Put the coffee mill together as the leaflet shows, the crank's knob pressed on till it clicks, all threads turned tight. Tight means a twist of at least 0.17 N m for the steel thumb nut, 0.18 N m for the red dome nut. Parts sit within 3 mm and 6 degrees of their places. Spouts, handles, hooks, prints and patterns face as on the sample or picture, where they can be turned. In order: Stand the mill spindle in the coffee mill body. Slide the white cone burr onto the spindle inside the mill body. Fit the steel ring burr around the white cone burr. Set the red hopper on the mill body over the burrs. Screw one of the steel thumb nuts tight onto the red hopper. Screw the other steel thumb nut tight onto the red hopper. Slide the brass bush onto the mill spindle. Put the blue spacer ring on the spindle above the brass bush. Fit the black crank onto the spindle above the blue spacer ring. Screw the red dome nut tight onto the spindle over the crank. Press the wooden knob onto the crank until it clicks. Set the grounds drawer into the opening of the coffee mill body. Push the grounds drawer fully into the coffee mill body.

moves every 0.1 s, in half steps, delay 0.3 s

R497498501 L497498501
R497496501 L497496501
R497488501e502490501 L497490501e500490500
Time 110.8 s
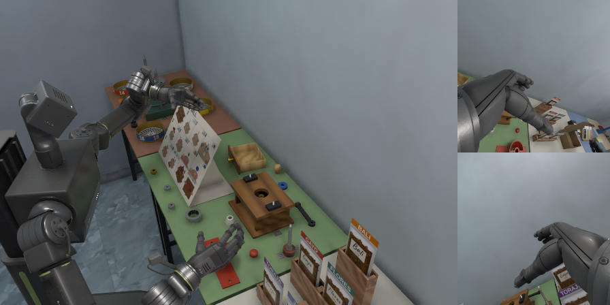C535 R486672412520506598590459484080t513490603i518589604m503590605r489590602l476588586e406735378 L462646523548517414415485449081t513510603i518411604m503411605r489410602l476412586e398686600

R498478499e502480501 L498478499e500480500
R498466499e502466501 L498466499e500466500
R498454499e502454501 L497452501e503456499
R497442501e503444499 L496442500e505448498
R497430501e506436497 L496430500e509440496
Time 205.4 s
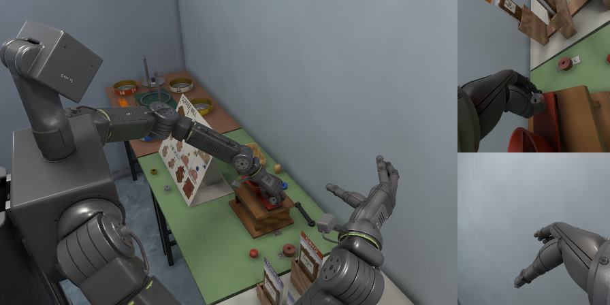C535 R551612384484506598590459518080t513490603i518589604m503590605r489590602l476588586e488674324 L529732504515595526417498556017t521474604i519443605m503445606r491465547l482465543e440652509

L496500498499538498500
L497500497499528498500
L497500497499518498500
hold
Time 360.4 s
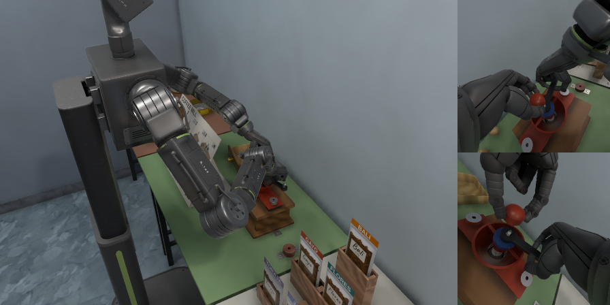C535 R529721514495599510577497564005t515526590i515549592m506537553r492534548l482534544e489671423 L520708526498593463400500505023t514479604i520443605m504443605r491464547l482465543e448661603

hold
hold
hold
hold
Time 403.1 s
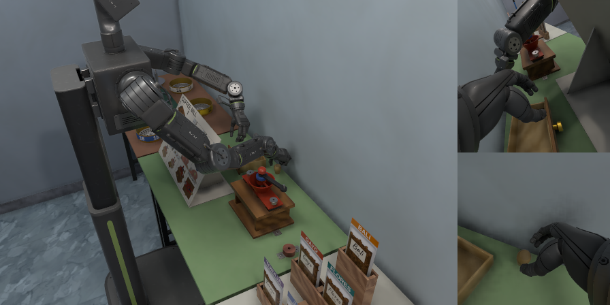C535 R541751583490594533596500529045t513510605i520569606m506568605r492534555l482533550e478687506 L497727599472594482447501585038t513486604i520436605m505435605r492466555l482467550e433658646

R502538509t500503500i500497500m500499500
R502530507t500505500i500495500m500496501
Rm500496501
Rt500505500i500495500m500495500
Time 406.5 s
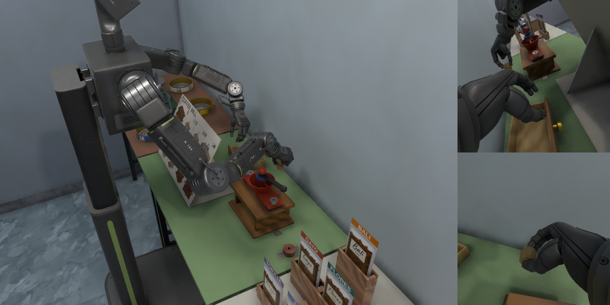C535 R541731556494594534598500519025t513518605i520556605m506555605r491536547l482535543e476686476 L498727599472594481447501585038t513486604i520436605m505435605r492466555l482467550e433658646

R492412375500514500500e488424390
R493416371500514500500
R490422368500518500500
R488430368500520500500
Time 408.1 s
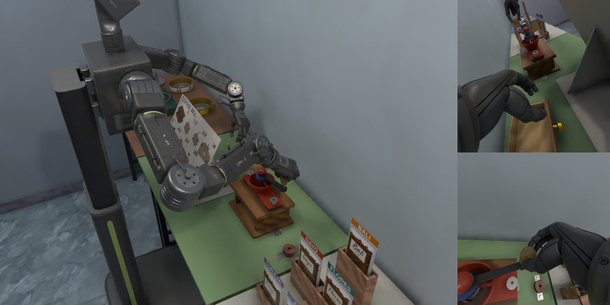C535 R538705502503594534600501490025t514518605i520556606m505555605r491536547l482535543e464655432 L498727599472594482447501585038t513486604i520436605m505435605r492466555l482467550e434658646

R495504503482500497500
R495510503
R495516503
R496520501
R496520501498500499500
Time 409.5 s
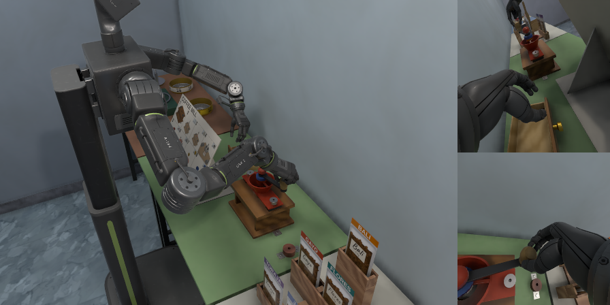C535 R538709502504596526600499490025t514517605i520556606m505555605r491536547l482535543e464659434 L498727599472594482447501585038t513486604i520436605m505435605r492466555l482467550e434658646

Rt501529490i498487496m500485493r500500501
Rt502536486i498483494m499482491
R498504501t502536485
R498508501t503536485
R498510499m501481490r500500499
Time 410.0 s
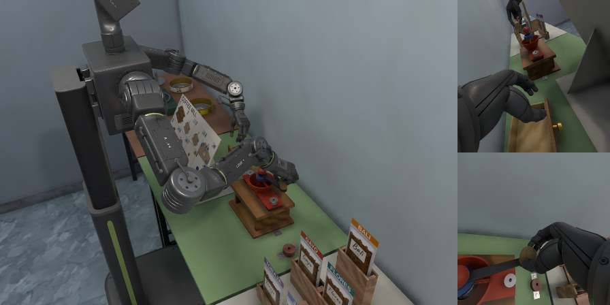C535 R537709502504596526600499490025t513518605i520556605m506555605r491536547l482535543e464659434 L498727599472594482447501585038t513486604i520436605m505435605r492466555l482467550e434658646

R498514499
R498518499
R496520501
R496522501
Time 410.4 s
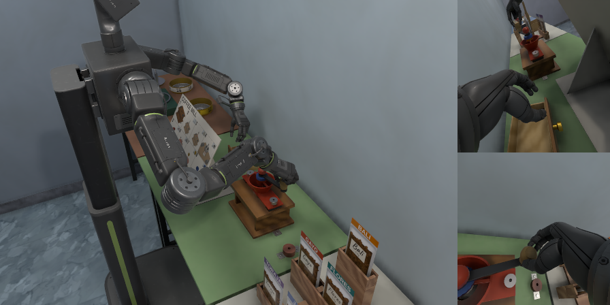C535 R537710502504596526600498490024t513518605i521556606m507555605r491536547l482535543e464659434 L497727599472594482447501585038t513486604i520436605m505435605r492466555l482467550e434658646

R496524501i496483493m495482492
R496524501
R496524501
hold
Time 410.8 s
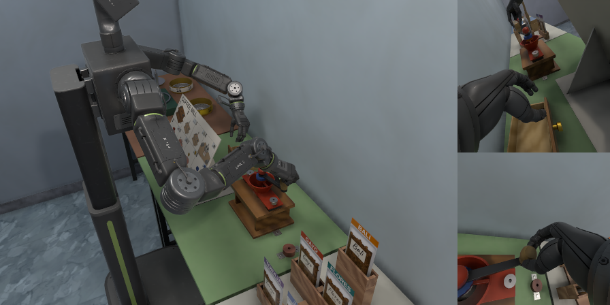C535 R538710502505596527600498490024t513519604i521556605m509556605r491536547l482535542e464660434 L497727599472594482447501585038t513486604i520436605m505435605r492466555l482467550e434658646

hold
R496518499t504532487i498483494m500482493
R496512499t504529489i499484495m500484494
R496506499t503527491i499485496m500485495
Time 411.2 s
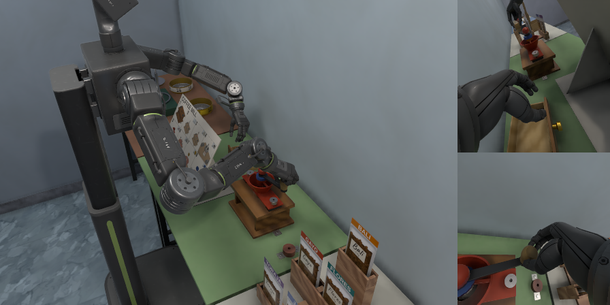C535 R537710502505596527600498491024t512519604i519557605m505556605r491536547l482535542e464660435 L497727599472594481447501585038t513486604i520436605m505435605r492466555l482467550e434659646

R498502499t502525492i498486496m500486495
R498496501t502524493i497487496
R496494501t502523493
R496494501t502523493m499487495
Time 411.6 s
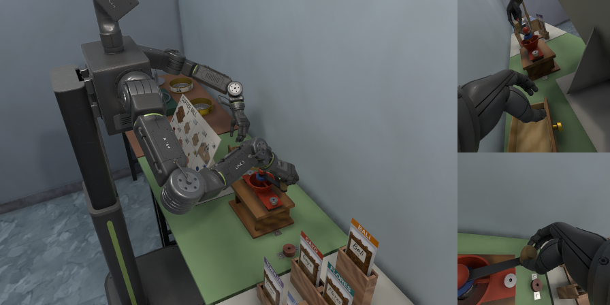C535 R537710502504596526600498491024t513519604i521557605m505556605r491536547l482535542e464660434 L497727599472594482447501585038t513486604i520436605m505435605r492466555l482467550e434659646

Rt502523493i498488496
Ri498489497
hold
Rt502522494m499488496
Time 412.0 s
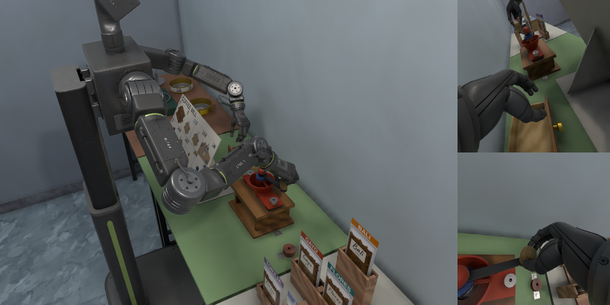C535 R537710502504596526600499490025t513518604i520556605m506556605r491536547l482535542e464659434 L498727599472594482447501585038t513486604i520436605m505435605r492466555l482467550e434659646

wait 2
R498502499t504533487i498484494m499483492l500500501
R498506499t505542480i497479492m499479490
R498510499t506542479m500479489
R496512501t506543479i497478492m499478489
R496516501
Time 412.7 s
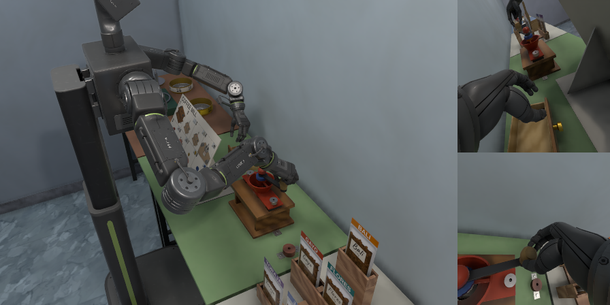C535 R537710502504596526600499490024t512518604i520556605m504555605r491536547l481535543e464659434 L498727599472594482447501585038t513486604i520436605m505435605r492466555l482467550e434658646

R498518499
R498522501
R496526501
R496528501
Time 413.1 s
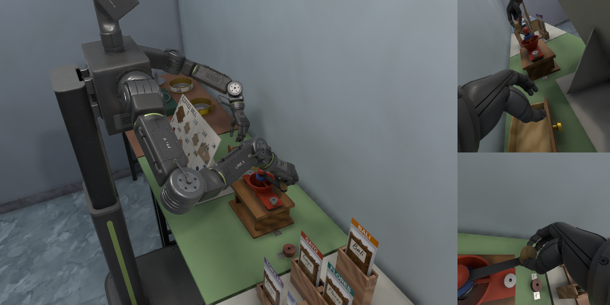C535 R537710502504596526600498490023t513520604i522556606m504555605r491536547l481535543e464660434 L497727599472594482447501585038t513486604i520436605m505435605r492466555l482467550e434658646

R496532501
hold
hold
hold
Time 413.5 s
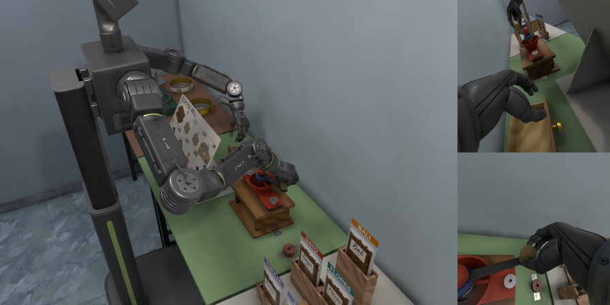C535 R538710502505596527599497490023t514520604i523556606m505555605r491536547l481535543e464660435 L497727599472594482447501585038t513486604i520436605m505435605r492466555l482467550e434658646

R496524501t504538482i494479492m499479490l500500499
R496516501t503534485i494481493m499481491
R496508501t502530488i495483494m498482492
R495502503t501528490i496483495m498483493e502494499
R496498499t502526491i498484495m502485494
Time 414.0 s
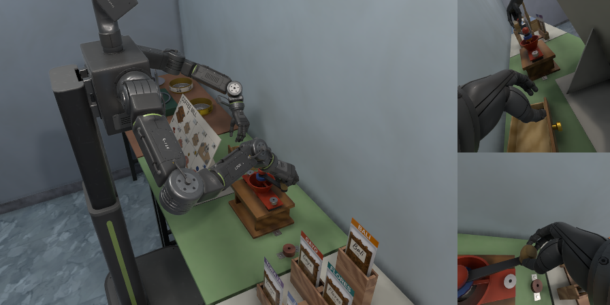C535 R538711502505596527599497490023t514520604i523557606m506556605r491536547l481535543e464661435 L497727599472594482447501585038t513486604i520436605m505435605r492466555l482467550e434659646

R496492499t502525492i498485495m502486494
Rt501524492
Rt501524493i497487496m499486494
Rt501524493m499487495
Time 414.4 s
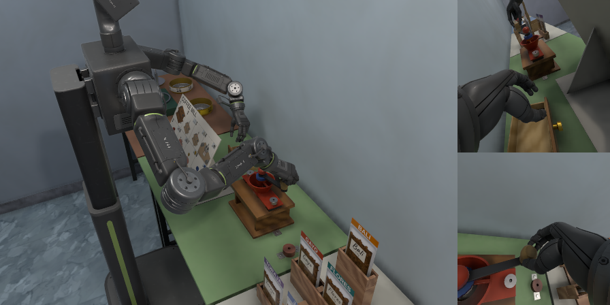C535 R538710502504596526600498490024t514520604i521557606m505556606r491536547l481535542e464660434 L498727599472594482447501585038t513486604i520436605m505435605r492466555l482467550e434659646

Rt501523493
Rt502523493i497488497
hold
hold
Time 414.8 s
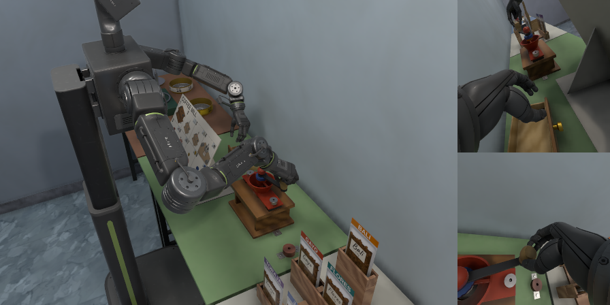C535 R537710502504596526600499490024t514519604i522556605m505555606r491536547l481535542e464659434 L498727599472594482447501585038t513486604i520436605m505435605r492466555l482467550e434658646

R498494501
R496492501
R496490501
R498490499
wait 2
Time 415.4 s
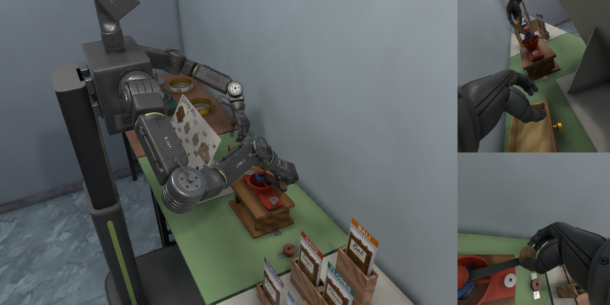C535 R537709502504596526600499490024t514518604i521557606m505555606r491536547l481535542e464659434 L498727599472594482447501585038t513486604i520436605m505435605r492466555l482467550e434658646

hold
hold
R489498495500510500500
R480502488500518500500
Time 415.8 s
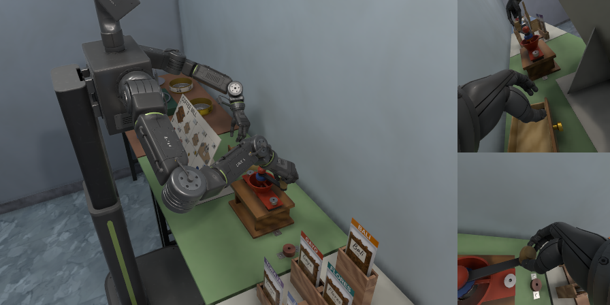C535 R537709502504596526600499490025t514518604i521556606m505555606r491536547l481535542e464658434 L498727599472594482447501585038t513486604i520436605m505435605r492466555l482467550e434658646

R473504484500528500500
R468506482500532500500
R467504484500534500500
R471502485500530500500t502518496i498492498m500491497
R477500491500522500500t501506499i499497499m500497499
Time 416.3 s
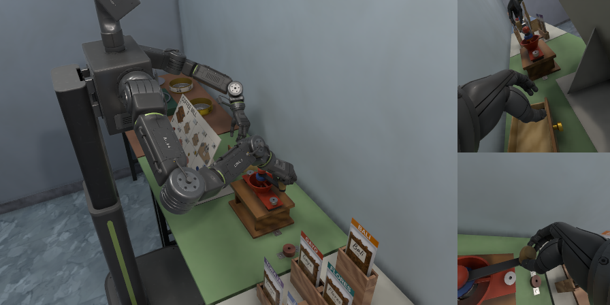C535 R536709501506596526599499483025t514518604i521556606m505555606r491536547l481535542e463659434 L498727599472594482447501585038t513486604i520436605m505435605r492466555l482467550e434658646

Rt500499500i500501500m500501500
Rt500499500i500501500m500501500
Rt500498500i500502500m500502500
Rt500498500i500502500m500502500
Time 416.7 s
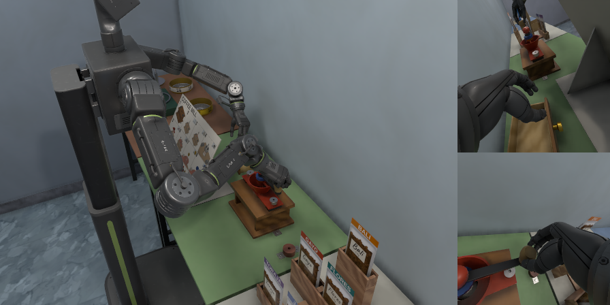C535 R532709498510596525594499467025t514518605i521557606m505555606r491536547l481535542e459663434 L498727599472594482447501585038t513486604i520436605m505435605r492466555l482467550e434658646

Rt500497500i500503500m500503500
Rt500498500m500503500
Rt500500499
Rt500501500m500502500r500500501l500500501
Rt499503500i499500499m500501499r500499503l500499503
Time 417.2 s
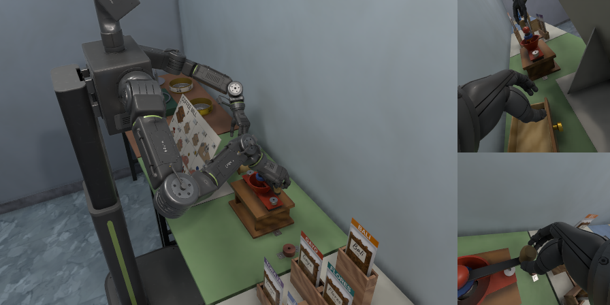C535 R531710498511596524594499465034t514514605i521561606m505559606r491536547l481535542e459663434 L498727599472594482447501585038t513486604i520436605m505435605r492466555l482467550e434658646

Rt499503500i499499499r500499506l501498505
Rt499503500r500500504l501499503
Rr500500502l501498503
Rr500500502l501499502
Rt500506499i500497500m500497499r500499503l501500503
